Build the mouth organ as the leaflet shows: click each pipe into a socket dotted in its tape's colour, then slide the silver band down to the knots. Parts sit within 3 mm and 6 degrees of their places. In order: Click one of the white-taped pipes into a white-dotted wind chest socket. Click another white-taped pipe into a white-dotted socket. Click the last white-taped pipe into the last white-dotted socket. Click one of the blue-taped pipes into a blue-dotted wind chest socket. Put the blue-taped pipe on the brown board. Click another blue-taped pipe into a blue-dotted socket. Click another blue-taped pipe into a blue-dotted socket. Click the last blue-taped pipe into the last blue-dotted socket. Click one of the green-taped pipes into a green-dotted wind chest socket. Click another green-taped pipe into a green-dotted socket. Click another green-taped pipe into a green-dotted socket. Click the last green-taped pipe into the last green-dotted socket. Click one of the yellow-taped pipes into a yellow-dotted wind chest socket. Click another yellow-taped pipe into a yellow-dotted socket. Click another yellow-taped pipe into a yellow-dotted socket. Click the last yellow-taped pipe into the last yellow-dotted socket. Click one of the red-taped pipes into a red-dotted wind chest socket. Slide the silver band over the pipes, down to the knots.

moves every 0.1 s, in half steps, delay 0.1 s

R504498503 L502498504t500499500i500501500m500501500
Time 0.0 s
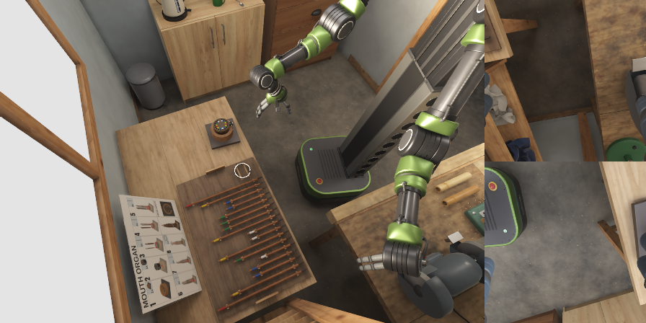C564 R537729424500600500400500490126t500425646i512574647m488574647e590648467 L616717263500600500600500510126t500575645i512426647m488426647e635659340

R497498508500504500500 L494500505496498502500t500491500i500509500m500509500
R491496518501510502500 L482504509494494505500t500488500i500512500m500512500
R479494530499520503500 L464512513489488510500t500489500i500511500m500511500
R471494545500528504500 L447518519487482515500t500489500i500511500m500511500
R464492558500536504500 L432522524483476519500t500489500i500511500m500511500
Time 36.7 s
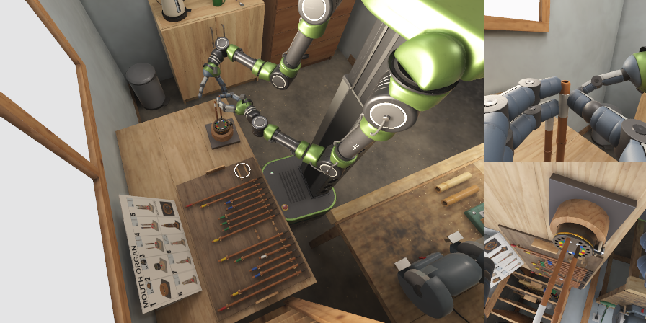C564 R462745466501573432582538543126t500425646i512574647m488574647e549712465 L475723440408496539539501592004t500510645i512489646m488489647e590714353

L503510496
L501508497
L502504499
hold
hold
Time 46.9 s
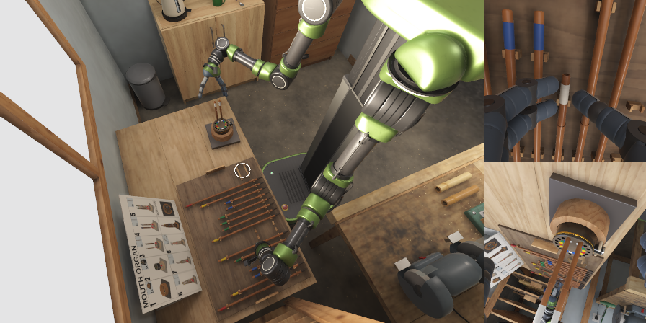C564 R462745466501573432582538543126t500425646i512574647m488574647e549712465 L521775272501600498462502592012t500515646i512486647m488486646e579709326

L509524505
L505522502
L503520501
L503516501
L502514499
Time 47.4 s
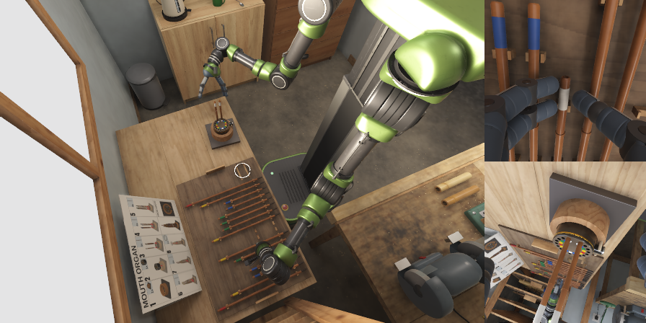C564 R463745466501573432582538543126t500425646i512574647m488574647e549712465 L522780273501600499462502592012t500515646i512486647m488486646e579709326

L502510499
L502506499
hold
hold
Lm500500501
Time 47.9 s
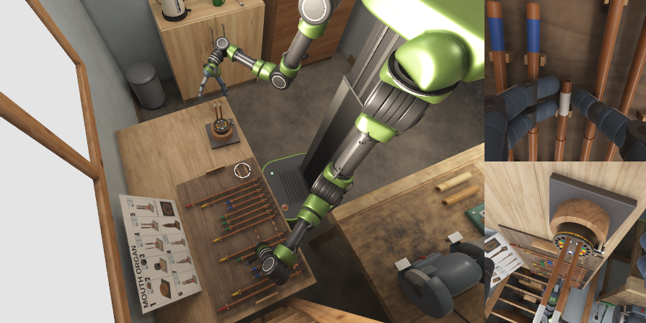C564 R463745466501573432582538543126t500425646i512574647m488574647e549712465 L522781273501600498462502592012t500515645i512486647m488486646e579709325

Lt500496500i500504500m500499501
L501504502t500495500i500505500m500499500
Li500505500m500499500
Lt500499500i500501500m500501500
Lt500495498i500505498m500505499
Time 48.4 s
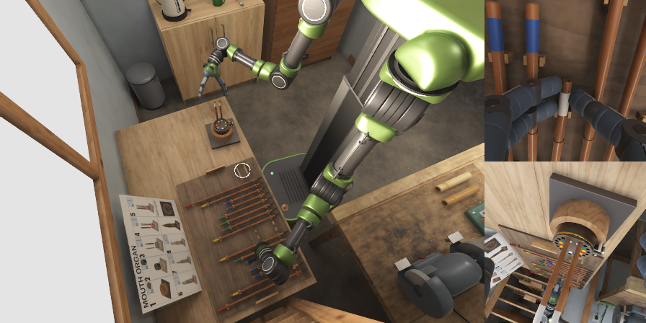C564 R463745466501573432582538543126t500425646i512574647m488574647e549712465 L522781273501600498462502592007t500512646i512489647m488486646e579709325

L503496501t500489494i500509495m500509497
L503486501t500486493i500512494m500512496
L504470503m500511496
L504460503i500513495
L503466501
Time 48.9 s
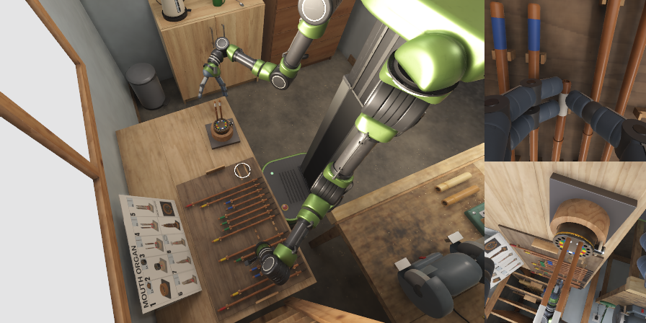C564 R462745466501573432582538543126t500425646i512574647m488574647e549712465 L522778273501600498462502592003t500509644i512490646m488489646e580710326

Lt500493497i500509497m500506498
hold
hold
Li500509496
hold
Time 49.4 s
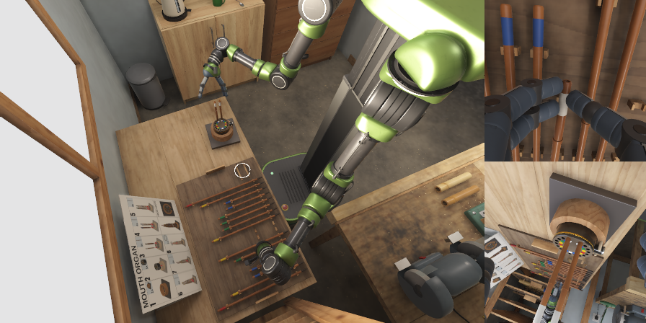C564 R462745466501573432582538543126t500425646i512574647m488574647e549712465 L522775273501600498462502592003t500509644i512490647m488488646e580710326

L501490502496500502500
L498480505490502503500
L491458518482506509500
L475434536474510515500
L462416559473512522500
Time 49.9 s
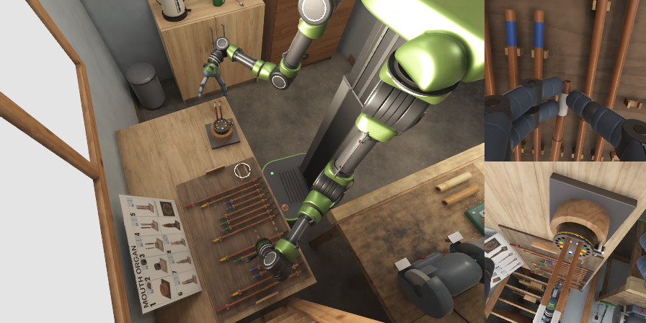C564 R462744466501573432582538543126t500425646i512574647m488574647e549712465 L520770275497599490464508593003t500509644i512490646m488488646e583711331

L449410578476512527500t500492497i500509496m500507497
L442414591481510529500t500491496i500511495m500508496
L439420599484510532500t500489495i500512495m500509496
L440426605489510532500
L440430609492512533500
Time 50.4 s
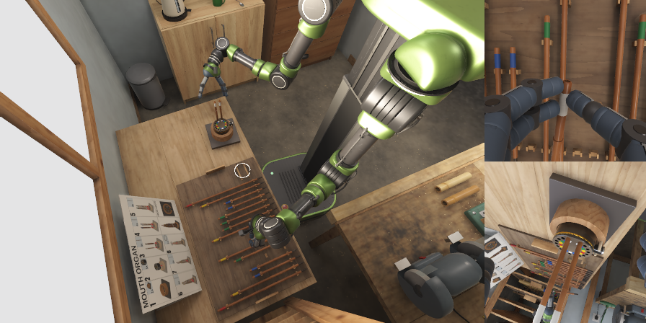C564 R462745466501573432582538543126t500425646i512574647m488574647e549712465 L508753292476594477468515594003t500509644i512490646m488489646e591714344

L441432613496512533500
L444436614497512535500
L446440617499512534500
L449444620501512535500
L450448622503514534500
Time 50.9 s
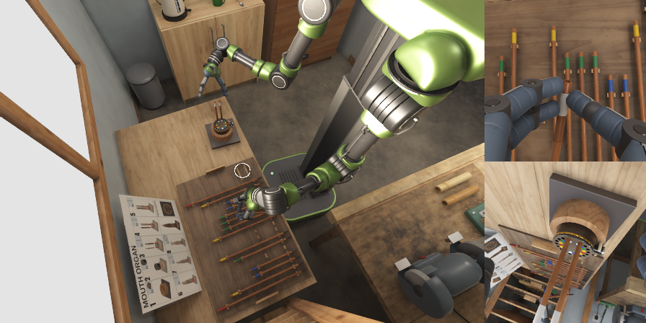C564 R462745466501573432582538543126t500425646i512574647m488574647e549712465 L496740316454586477473511596003t500509644i512490646m488489646e600714350

L453450623504514536500
L456454624506516535500
L458456625507518537500
L462460627507520537500
L465462628508520539500
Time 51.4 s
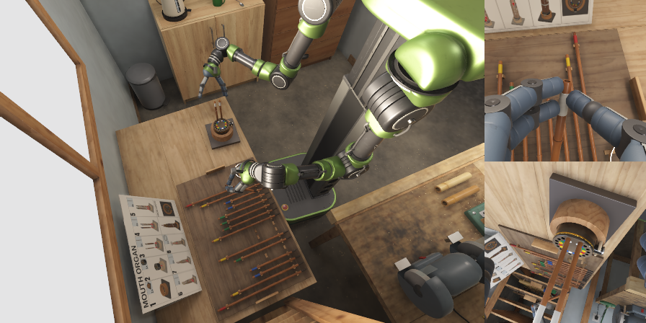C564 R462745466501573432582538543126t500425646i512574647m488574647e549712465 L487731339435574485481503598003t500509644i512490646m488489646e606713352

L467466629509520538500
L470468630509522538500
L474474629509524538500
L478478629509526538500
L482482627511526537500
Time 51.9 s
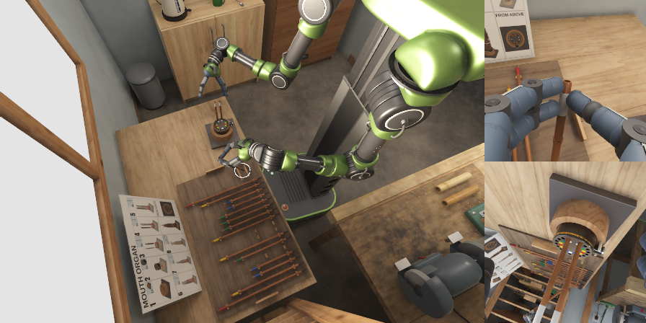C564 R462745466501573432582538543126t500425646i512574647m488574647e549712465 L479724368415553501498494600003t500509644i512490646m488489646e612713348

L483486626511528537500
L487488624510528539500
L490492621510528539500
L492498617508528539500
L495502614507530537500i500513494
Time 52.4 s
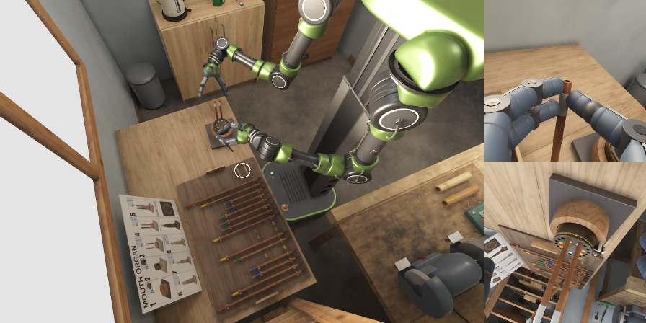C564 R462745466501573432582538543126t500425646i512574647m488574647e549712465 L477721392407532519517489598003t500509644i512490646m488489646e610713346

L498506610506530535500
L501506608506530535500
L504508600505528533500
L505508589504526531500
L506508573503520525500
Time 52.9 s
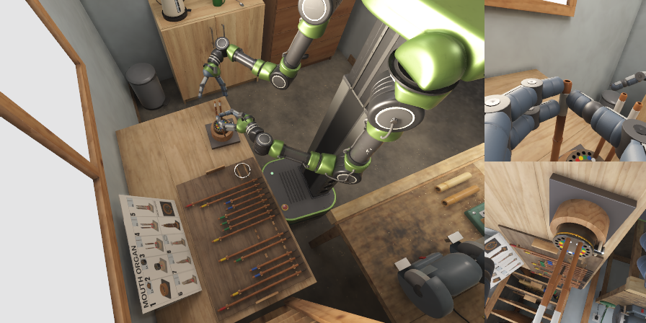C564 R462745466501573432582538543126t500425646i512574647m488574647e549712465 L476722414408508538538492592003t500509644i512490646m488489646e603714346

L505506556502516519500t500493498i500509496m500505498
L505504538502512513500
L503502521
hold
hold
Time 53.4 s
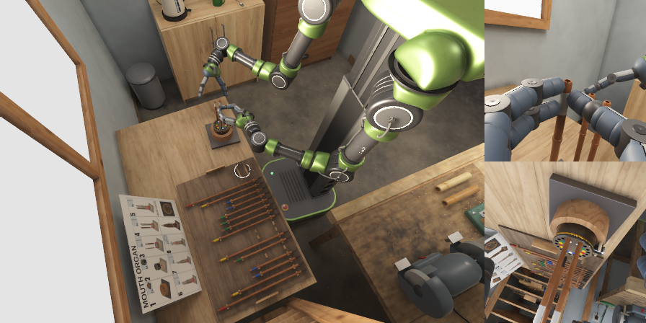C564 R462745466501573432582538543126t500425646i512574647m488574647e549712465 L477723424412497547547495588003t500510645i512491646m488489646e597714349

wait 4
L504500498
hold
hold
hold
L508502498
L513506498
L513508498
L508508498
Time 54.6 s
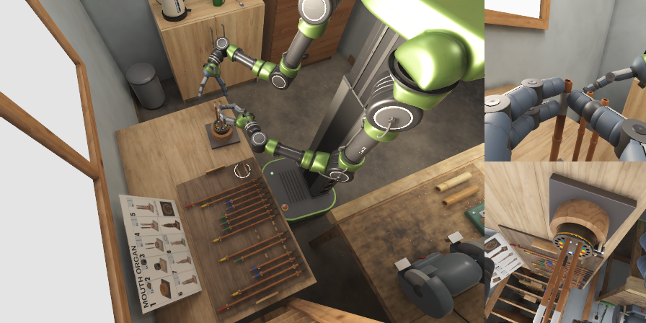C564 R462745466501573432582538543126t500425646i512574647m488574647e549712465 L478723424412497547547495588003t500510645i512491646m488489646e597714348

L506508499
L504510498
hold
hold
hold
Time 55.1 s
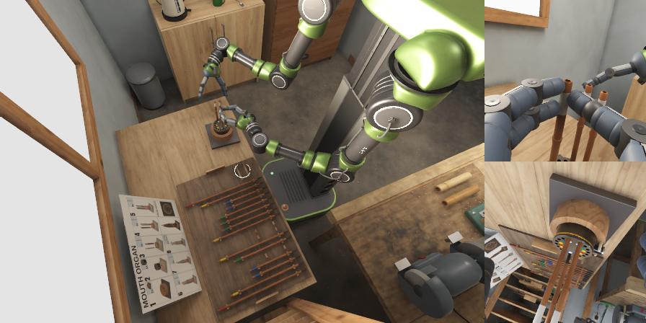C564 R462745466501573432582538543126t500425646i512574647m488574647e549712465 L479725424412497547547495588003t500510645i512491646m488489646e598714348

hold
L502508499
L501518497502500499500
L498526496504500498500
L497528495503500496500
L497522495503500496500
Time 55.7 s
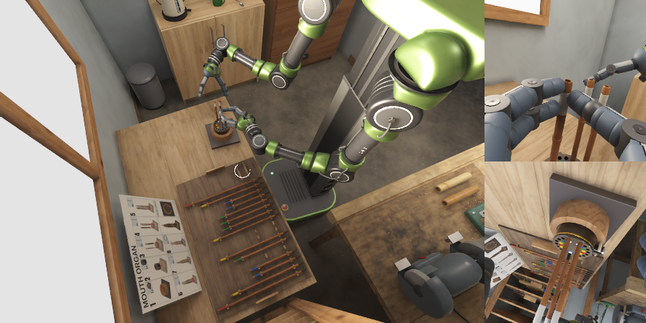C564 R462745466501573432582538543126t500425646i512574647m488574647e549712465 L478728424412497547547494588003t500510645i512491646m488489646e597714348

L498516496
hold
Lt500492496i500508497m500505499
hold
hold
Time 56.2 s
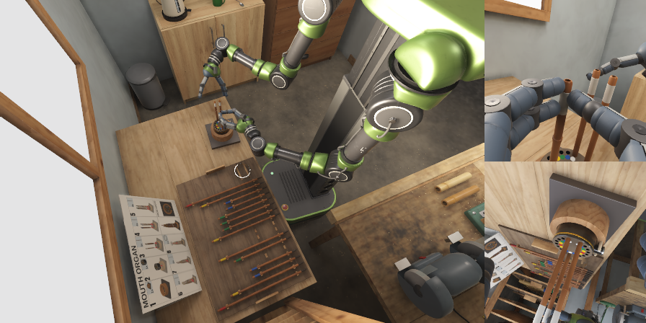C564 R462745466501573432582538543126t500425646i512574647m488574647e549712465 L477731423412498547547493588003t500510645i512491646m488489646e596714349

Lt500501500i500500499m500501500
L504496498t500507503i500494502m500495501
Lt500513503i500488502m500489501
L503492501499500498500
L501476502491502486500m500495501
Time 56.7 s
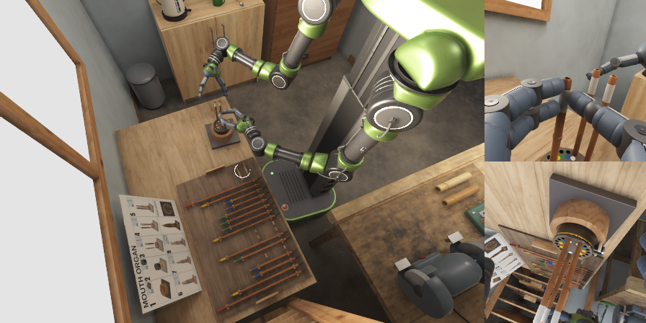C564 R462745466501573432582538543126t500425646i512574647m488574647e549712465 L478731423412499547547493588013t500515645i512487646m488485646e596714349

L499458503481502476500
L499444503474502466500
L496440502470500461500
L497446508469500459500
L500456513470498461500
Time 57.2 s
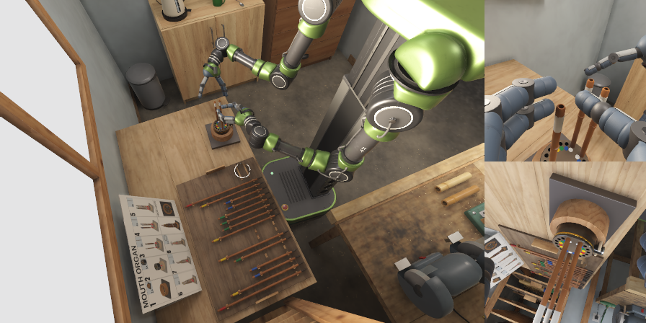C564 R463745466501573432582538543126t500425646i512574647m488574647e549712465 L477722425415525547548497588017t500518645i512484646m488483647e595714349

L504474518476498469500
L505488520485498478500
L507502514
L506510508
L505520502
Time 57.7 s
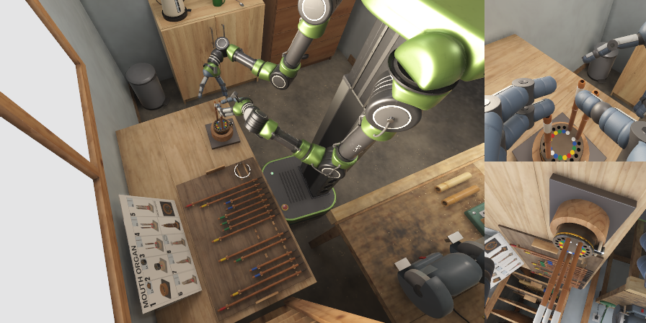C564 R462745466501573432582538543126t500425646i512574647m488574647e549712465 L477720428420542543547500588017t500518645i512484646m488483647e590714352

L504528498
L502530499
L502526499m500499500
L504526498499500498500
L504520498
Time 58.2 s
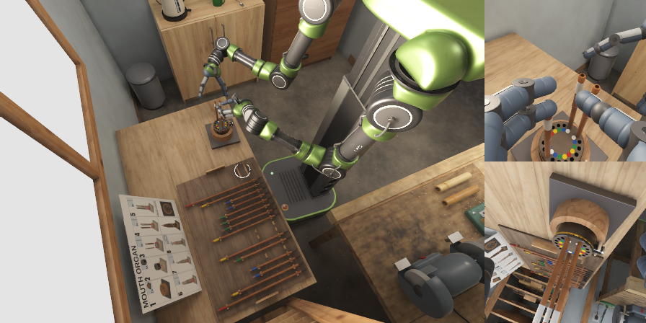C564 R463744466501573432582538543126t500425646i512574647m488574647e549712465 L477723428419541543547500588016t500518645i512484646m488486645e591714352

L504500498m500496502
L504482498m500495503
L502478499m500495503
L502480499
Lm500499500
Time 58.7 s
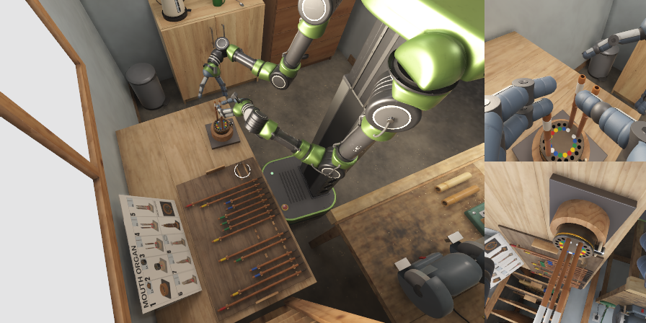C564 R462745466501573432582538543126t500425646i512574647m488574647e549712465 L477721428420542542547500588018t500518645i512484646m488481648e590714352

Lm500502499
L504496498
hold
hold
L507492488499498498500t500497500i500502501m500504500
L512488474497498495500t500497499i500502500m500503499
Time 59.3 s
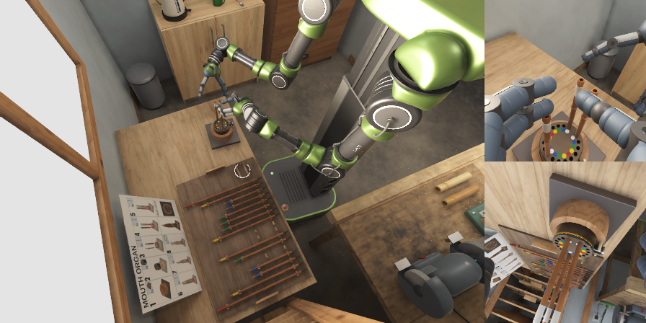C564 R462745466501573432582538543126t500425646i512574647m488574647e549712465 L478720428420542543547500588018t500518645i512484646m488483647e590714352

L508494452497492488500t500498500i500502500m500503500
L498510432496488482500t500496499i500504499m500504499
L484530412492482475500t500501500i500501500m500499500
L474546397491478469500t500496499i500504499m500504499
L471558390490476465500t500501501i500499501m500499501
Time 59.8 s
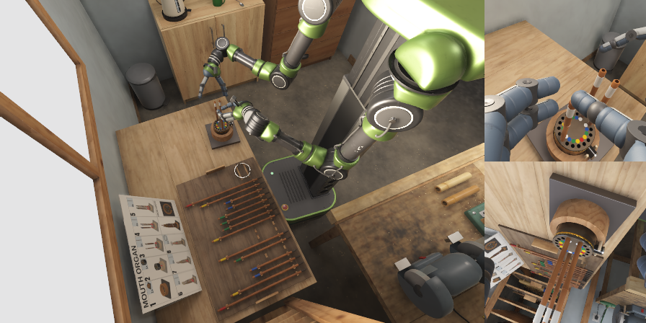C564 R463745466501573432582538543126t500425646i512574647m488574647e549712465 L477722417422552536541498591011t500514645i512487646m488487646e591714351

L473564384491474464500
L476566383491474464500
L481566383493474463500i500499500m500499500
L485566383493472463500
L490566383495472462500
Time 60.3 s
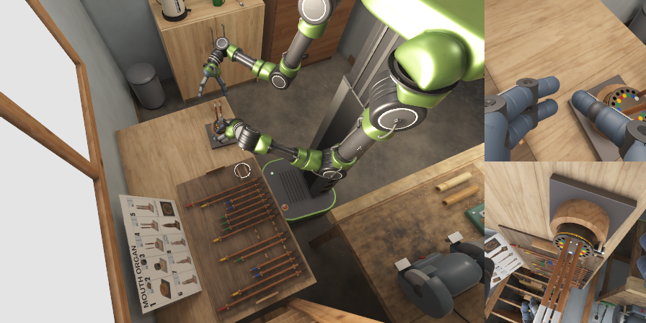C564 R462745466501573432582538543126t500425646i512574647m488574647e549712465 L471736393434572519523495597012t500515646i512486647m488486647e587714350

L494564383495472462500
L500564380495472462500
L507562381497470462500
L512562383498470463500
L519560384500470462500
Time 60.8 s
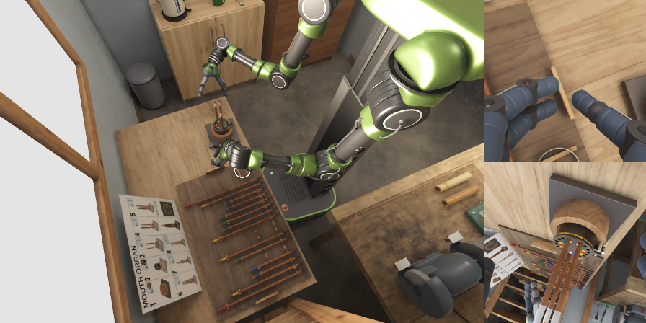C564 R462745466501573432582538543126t500425646i512574647m488574647e549712465 L471749369453588506502494600012t500515646i512486647m488486647e582713348

L524558384500470462500
L528558384501470462500
L533558386502470463500
L540558390502470463500
L546556393504470462500
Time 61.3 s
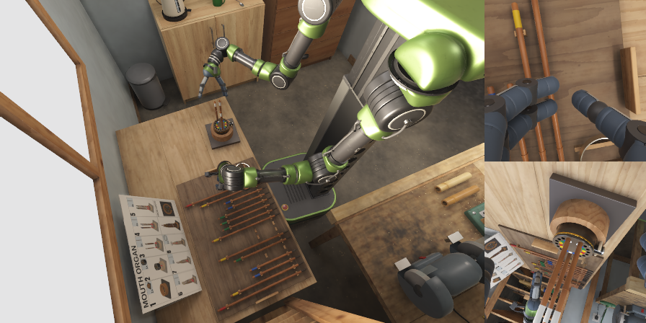C564 R462745466501573432582538543126t500425646i512574647m488574647e549712465 L476762346476597499480496598012t500515646i512486647m488486647e577712344

L545552405504472467500
L542548422504476471500
L534544441503482479500
L525538461502488486500
L516526479500494491500
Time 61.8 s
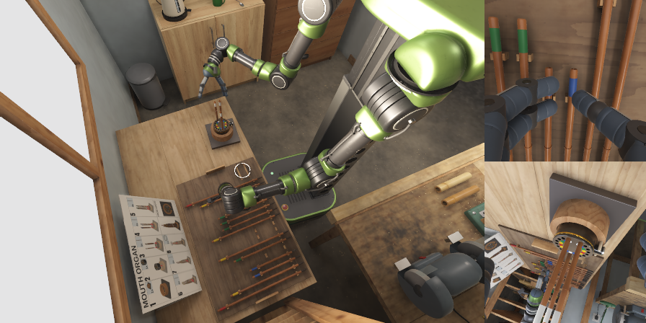C564 R462745466501573432582538543126t500425646i512574647m488574647e549712465 L484772329497600500463499593012t500515646i512486647m488486647e573711340

hold
hold
hold
hold
hold
L501508497
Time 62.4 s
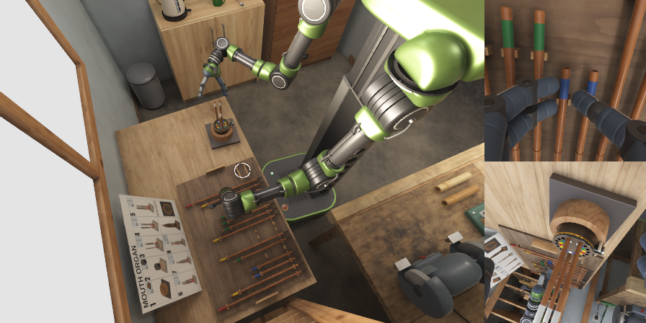C564 R462745466501573432582538543126t500425646i512574647m488574647e549712465 L485775327500600500462500592012t500515646i512486647m488486647e573711340

L498516496
L498522496
L498520496
L501518497
L502516499
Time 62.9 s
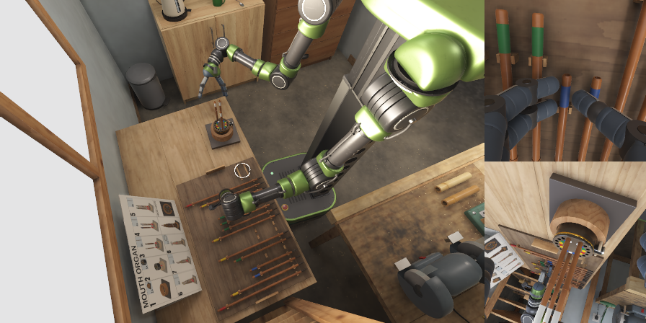C564 R462745466501573432582538543126t500425646i512574647m488574647e549712465 L485779326500600500462500592012t500515646i512486647m488486647e572710339

L502514499
L503512501
hold
hold
hold
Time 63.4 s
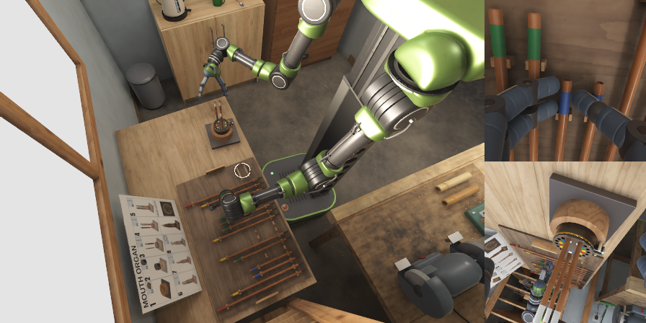C564 R462745466501573432582538543126t500425646i512574647m488574647e549712465 L485781326500600500462500592011t500515646i512487646m488487646e572710339

hold
L504502498
hold
Lt500495500i500504500m500504500
L504504498m500504500
Lt500495500i500504500m500504500
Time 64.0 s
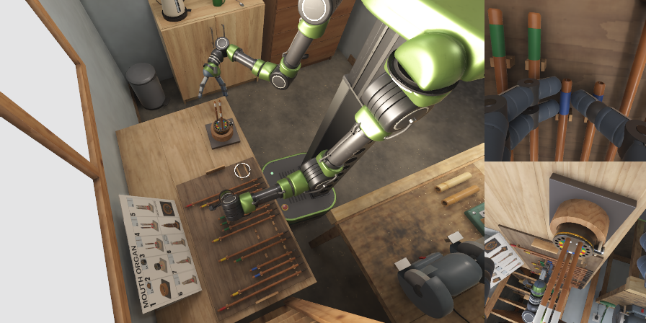C564 R462745466501573432582538543126t500425646i512574647m488574647e549712465 L485781326500600500462500592006t500512646i512489646m488489646e572710339

Lt500497498i500501499m500501499
L502498499t500491496i500505498m500505498
L502490499t500486493i500509496m500509496
L502478499t500485493i500510496m500510496
L502462499i500511495m500511495
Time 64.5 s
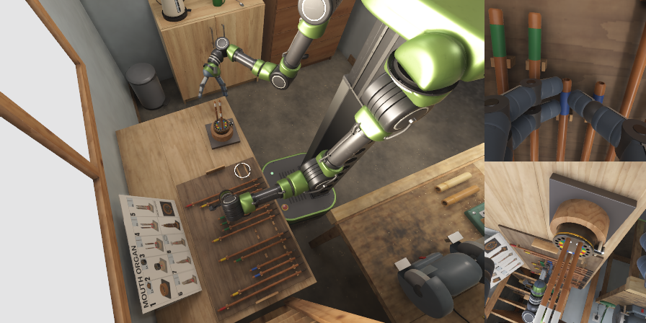C564 R462745466501573432582538543126t500425646i512574647m488574647e549712465 L485780326500600500462500592003t500510645i512490646m488490646e572710339

L503462501
L503472501t500488494
hold
hold
hold
